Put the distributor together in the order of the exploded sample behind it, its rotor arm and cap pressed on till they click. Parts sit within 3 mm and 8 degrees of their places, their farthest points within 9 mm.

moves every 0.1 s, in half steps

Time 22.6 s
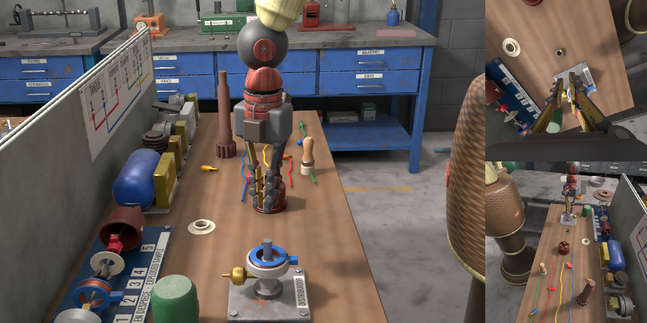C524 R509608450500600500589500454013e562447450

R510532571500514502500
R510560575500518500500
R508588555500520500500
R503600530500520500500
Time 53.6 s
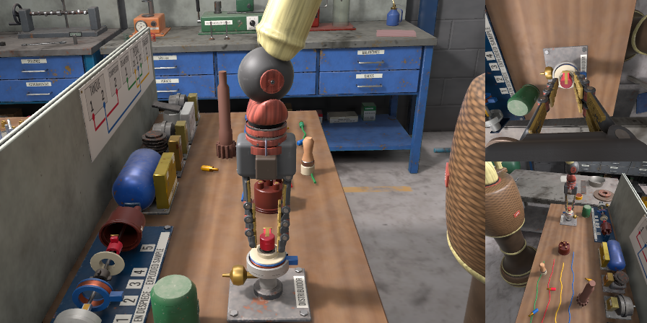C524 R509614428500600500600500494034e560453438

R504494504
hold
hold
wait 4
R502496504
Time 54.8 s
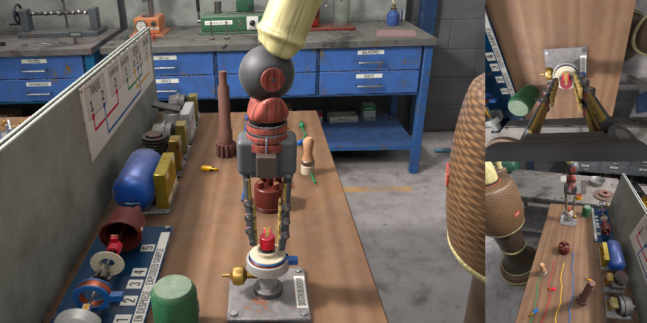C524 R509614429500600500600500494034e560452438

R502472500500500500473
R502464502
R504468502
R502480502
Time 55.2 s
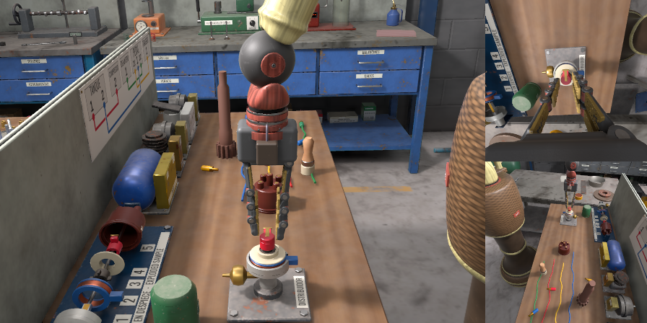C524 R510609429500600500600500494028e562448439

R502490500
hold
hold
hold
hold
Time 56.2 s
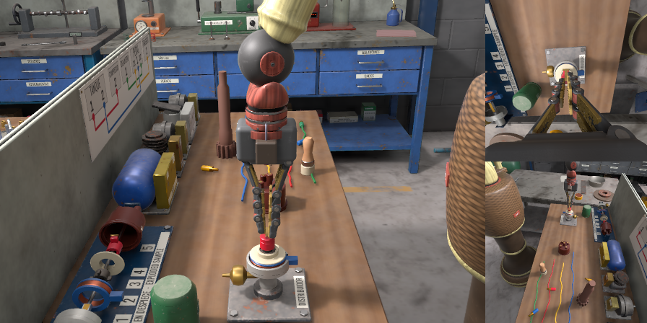C524 R509608429500600500600500494005e562448439

R504508502
R502506502
R502506502
R502506500
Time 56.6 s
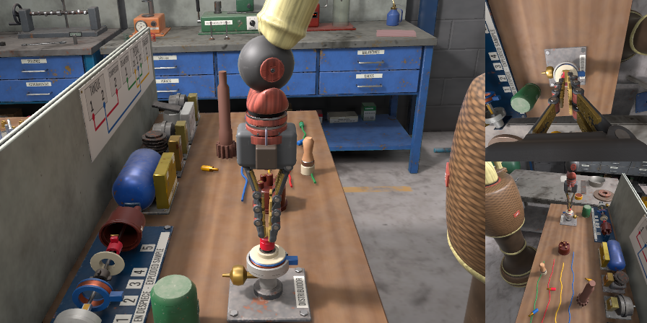C524 R509611429500600500600500494005e561450439

R502508500
R502510500
R502514502
R502518502
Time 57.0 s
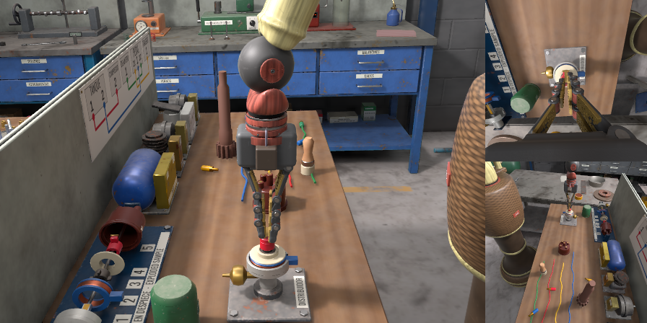C524 R509611429500600500600500494004e561450439

R502520500
R502520500500500502497
hold
hold
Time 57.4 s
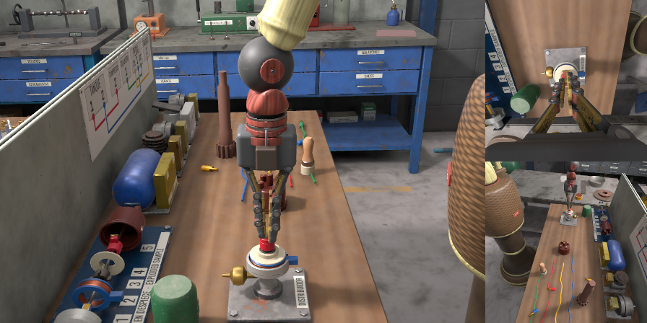C524 R509611429500600500600500494004e560451438

hold
hold
R500520500500500502506
hold
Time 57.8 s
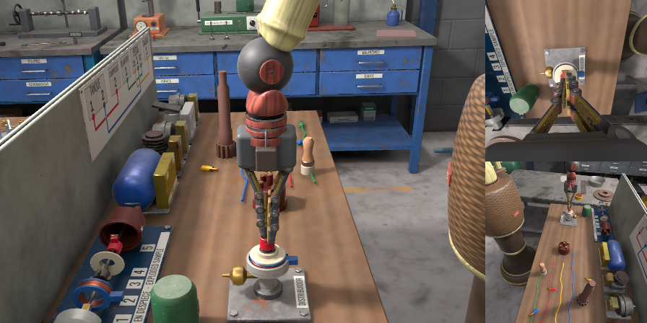C524 R510611429501600501600499494000e560451438

R502518502498500502497
hold
hold
hold
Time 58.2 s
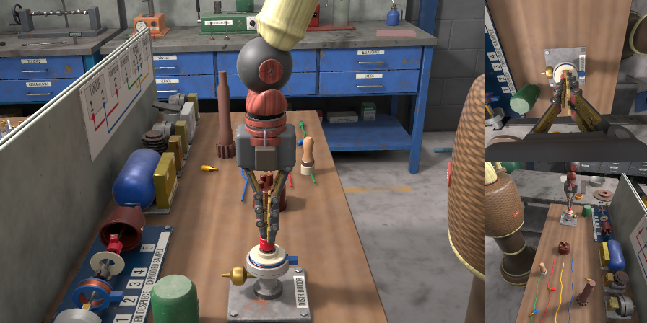C524 R509611429501600500600499494000e560451438

R502520502
R500522502
R500524502
R500528502500500502500
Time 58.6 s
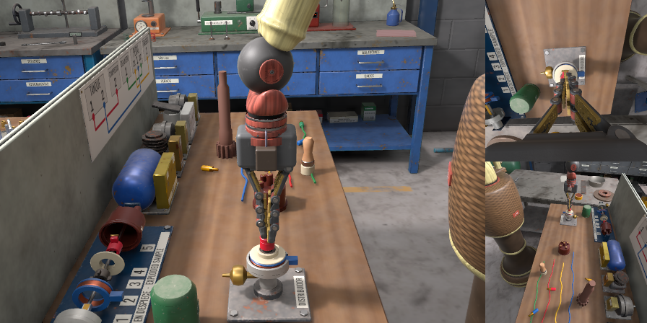C524 R510611429501600500600499494000e560451438

R500532502
R500534502
R500536502
hold
hold
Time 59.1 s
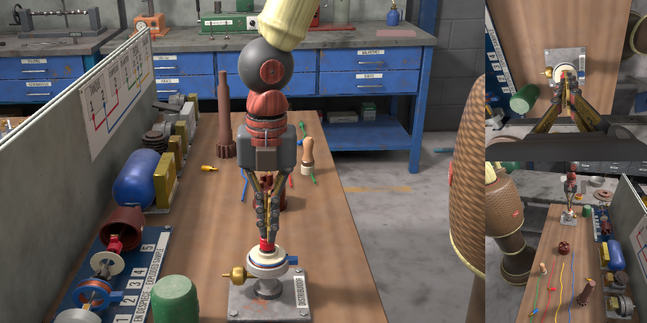C524 R510611429501600500600499494000e560452438

hold
R500538502
R500540502
R500544502
R500546502
hold
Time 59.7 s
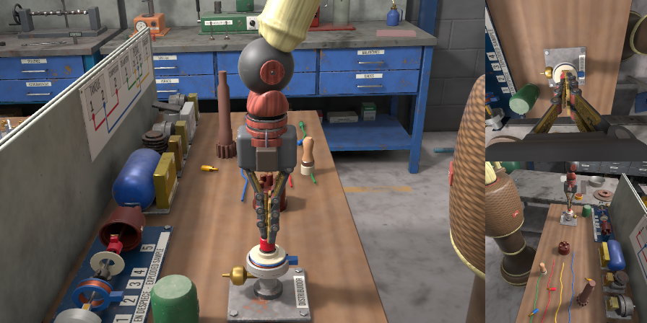C524 R510611429501600500600499494000e560452438

hold
R500520502
R500496502500500502540
R501470508500502502540
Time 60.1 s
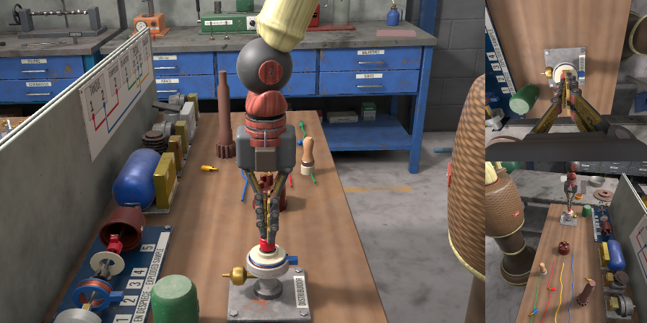C524 R509611429501600500600499494000e560451438

R504448520500504502540
R514446555498516502540
R518464589498528502540
R515492617500540500540
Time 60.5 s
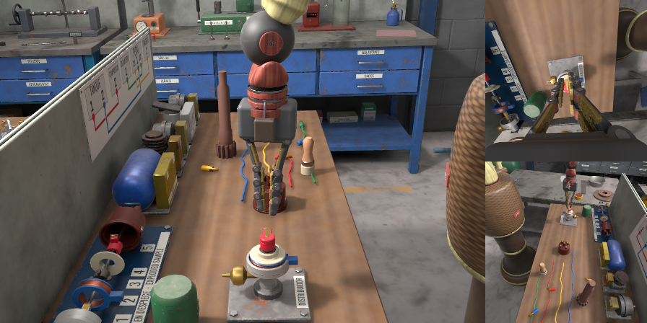C524 R511603441500600499598500480013e565444445

R510508628502546500540
R508518630502548500540
R508520630500548500540
R510522630500550500540
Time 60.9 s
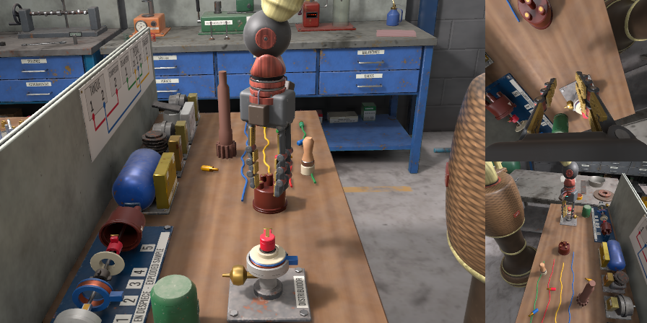C524 R512607467500600499586499449048e564445460

R512524631502550500540
R514528631502550500540
R512532629502548500540
R510534626502548500500
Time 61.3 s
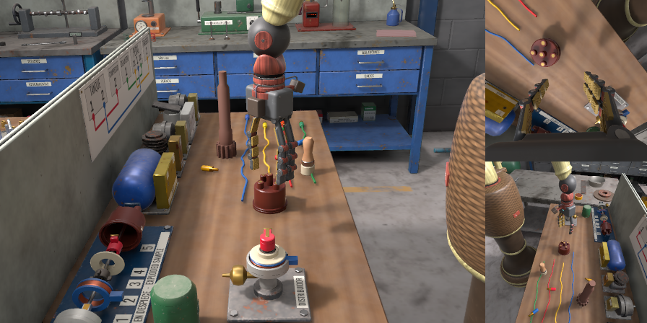C524 R514613493500600499564499423084e563451476

R509536616502544500500
R508532592502532500500
R507526562502518500500
R503514532504508502500
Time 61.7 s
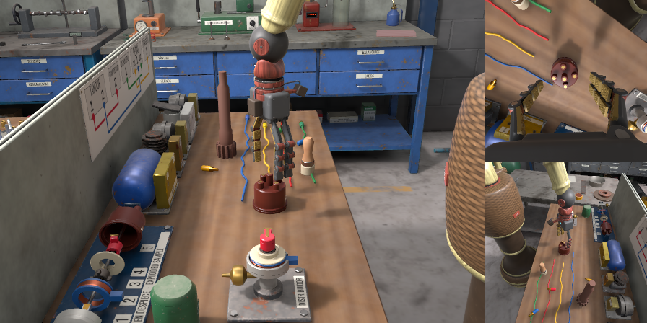C524 R515619510500600499547499412102e562457488

hold
hold
hold
R500498500500500500500
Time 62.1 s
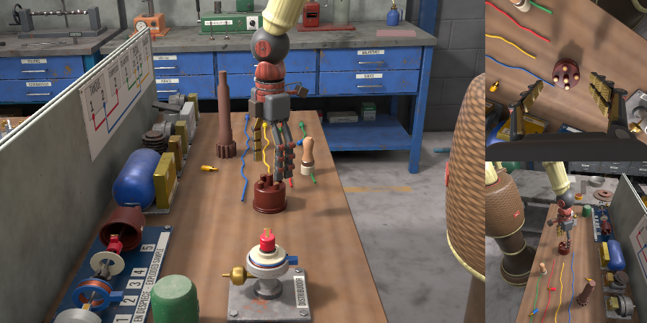C524 R515620510500600500547500412102e562458489

hold
hold
R502518500
R502542500
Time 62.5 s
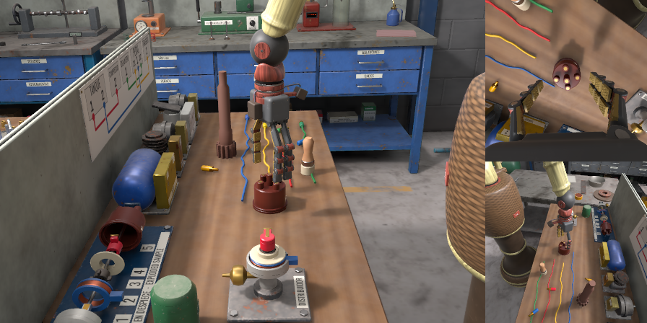C524 R515622510500600500547500412102e561459489

R502566500
R500570502500500500487
R502564502
R504550500
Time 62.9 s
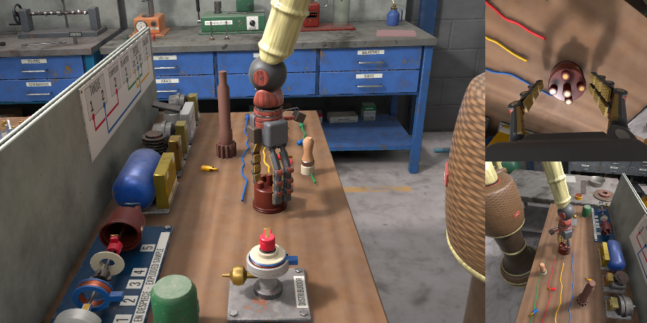C524 R514636510501600500547500412102e556470491

R504526500
hold
hold
R502496500500500500470
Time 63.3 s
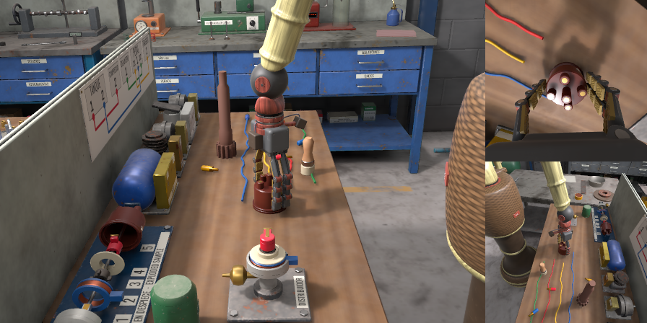C524 R515638510500600500547500412088e555473492

hold
hold
hold
hold
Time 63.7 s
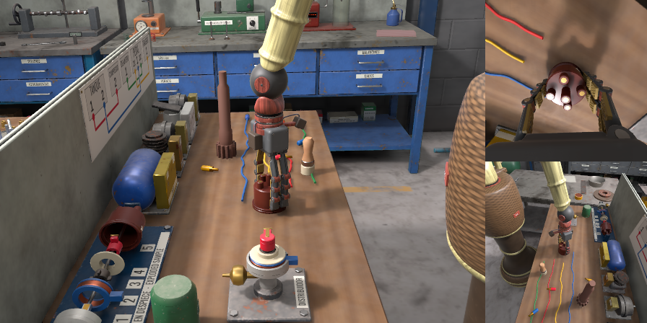C524 R515639510500600500547500412074e555473492

hold
hold
hold
R502472500
R502444496
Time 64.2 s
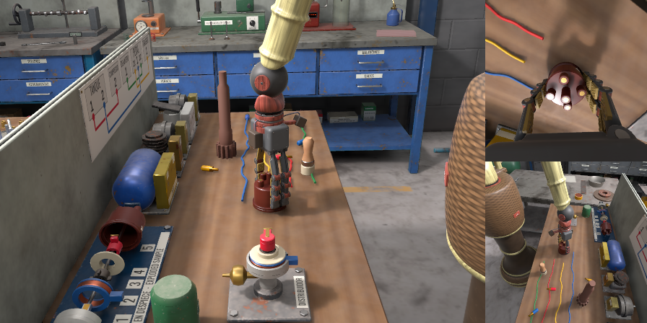C524 R515636510500600500547500412074e555472491

R499410474500498502500
R502396445500496500500
R497398418500492500500
R495412396498492498500
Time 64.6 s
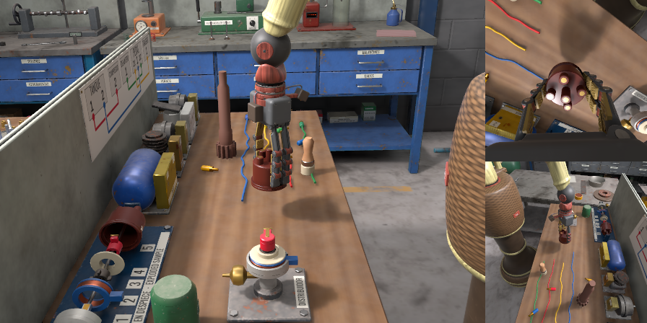C524 R514617498499600501550501413074e561456483

R493428382498492498500
R492438376498492498500
R494448372498492498500
R496454370498492498500
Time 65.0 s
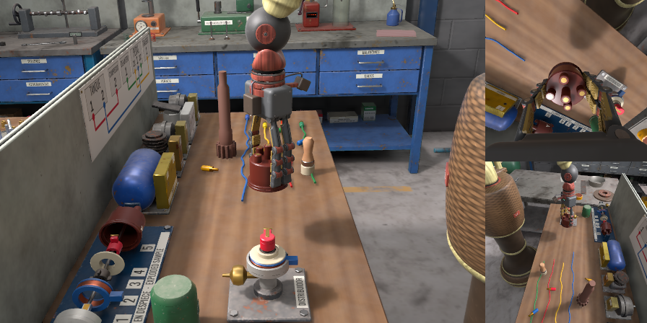C524 R512605473500600501554501416074e565446467

R496460368498492500500
R493466366498492500500
R493474364498492500500
R493484366496492498500
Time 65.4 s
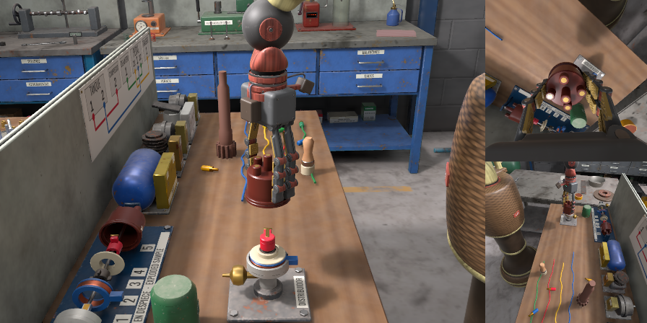C524 R511599446500600502559501419074e568441451

R495500380496494500500
R495518400498494500500
R497544440498496500500
R501564474498496500500
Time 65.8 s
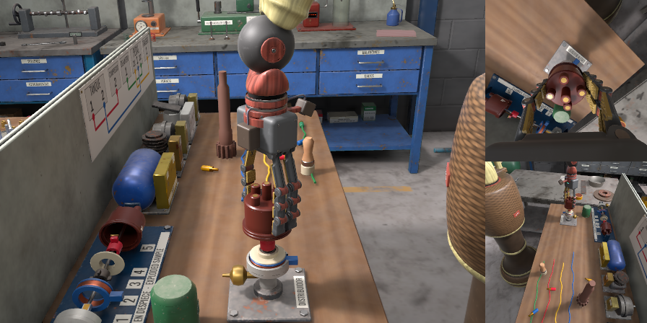C524 R509605429500600501561501421074e565445439

R504570496
R502560502
R502534502
hold
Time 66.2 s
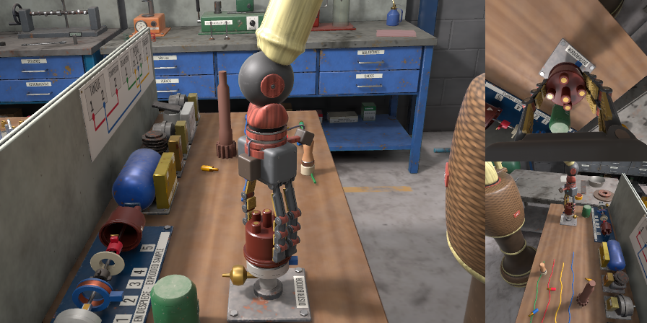C524 R509616429500600500562500422074e559454438

hold
hold
hold
hold
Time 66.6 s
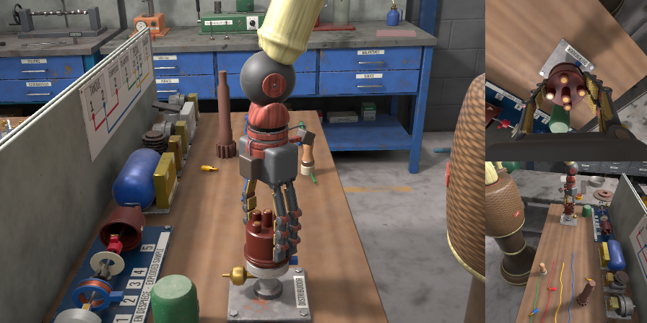C524 R510616429500600500562500422074e559454438

R502498500
R502500500
R502504500
R502506502
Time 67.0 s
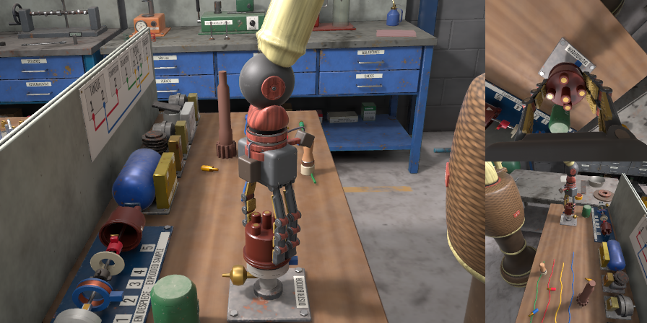C524 R509617429500600500562500422074e559454438

R504508502
R504508502
R502506500
R502506500
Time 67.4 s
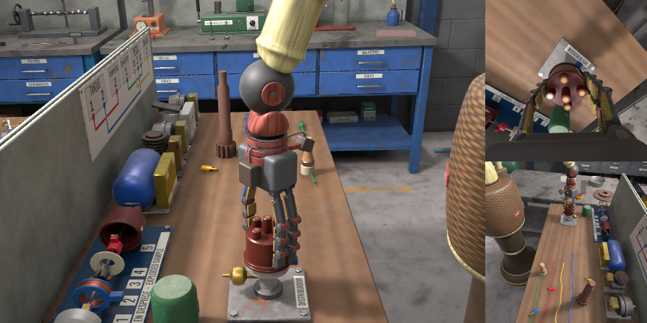C524 R509619429500600500562500422074e558456438

R502508502
R504512502
R504516502
R502516502
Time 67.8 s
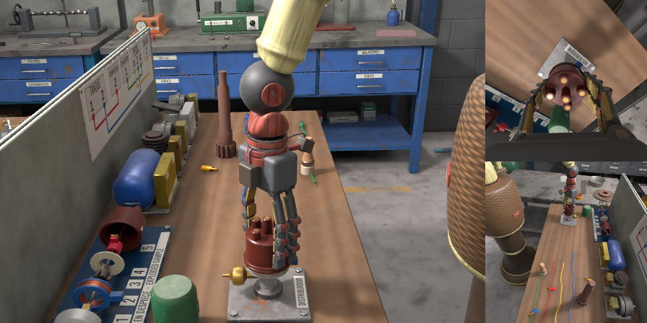C524 R509619429500600500562500422074e557457438

hold
hold
R504504502
R504492502
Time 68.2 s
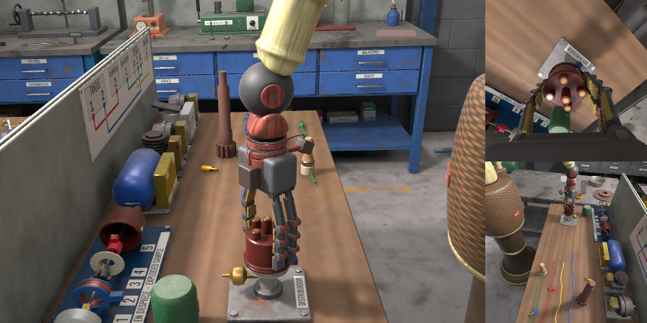C524 R509620429500600500561500421074e557457438

R504490502
hold
hold
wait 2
R504494502500498500510
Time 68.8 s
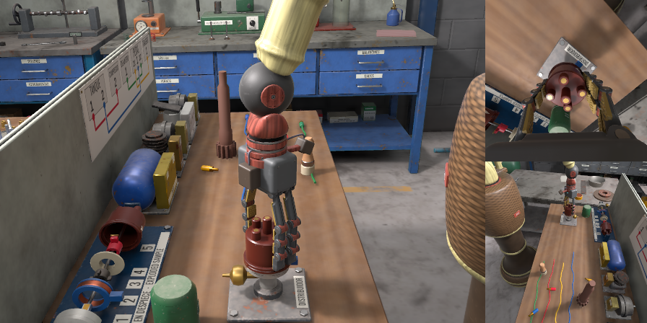C524 R509620429500600500561500421074e557456438

R504496502
hold
hold
hold
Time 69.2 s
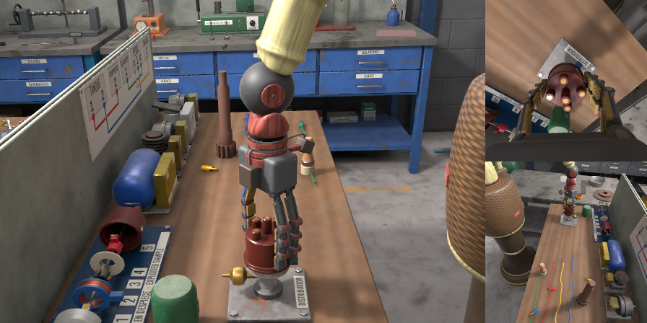C524 R510620429500600500562500421083e557457438

hold
hold
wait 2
R502478502500500500531
R502458502
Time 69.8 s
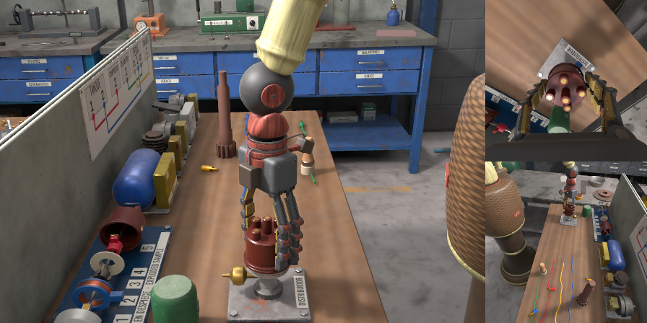C524 R510619429500600500562500422084e558456438

R502430502
R504416502
R502406502
R502408500
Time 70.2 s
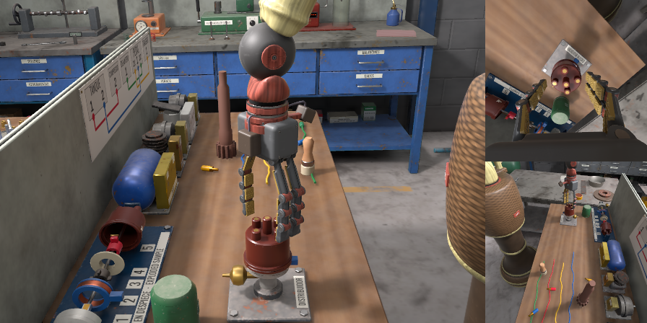C524 R510606429500600500562500422087e565445439

R502426500
R502446500
R502472502
hold
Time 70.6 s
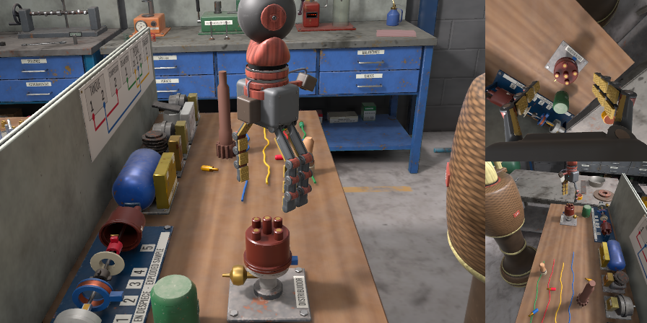C524 R509592429500600500562500422115e571438440

hold
hold
hold
hold
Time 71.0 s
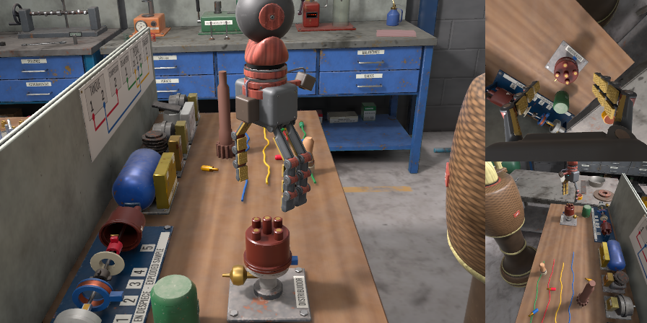C524 R509592429500600500562500422115e571438440

hold
hold
hold
hold
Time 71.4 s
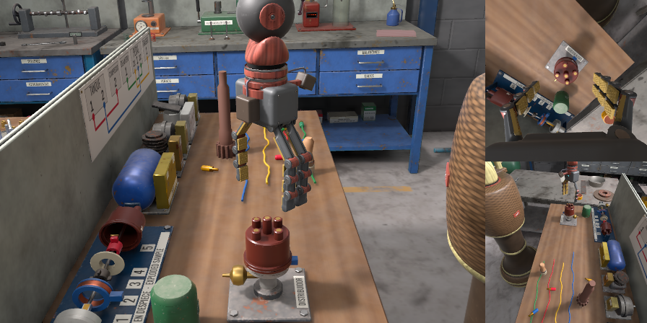C524 R509592429500600500562500422115e571438440

hold
hold
hold
hold
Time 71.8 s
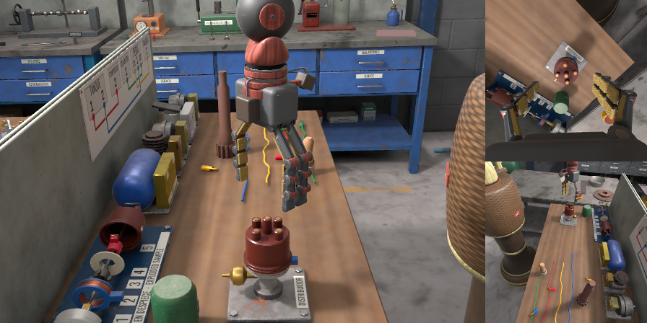C524 R509592429500600500562500422115e571438440

done
